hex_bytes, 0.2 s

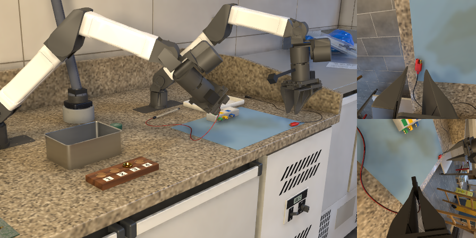R 111 326 1179, 63 65 43, 62 -75 24, 8. L 365 375 1320, 13 99 -10, -48 15 86, 34. Camera 428, 1 30 95, 100 -2 0

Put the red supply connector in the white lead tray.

800800800800800800FFF74985787F78E7AC6D98C4
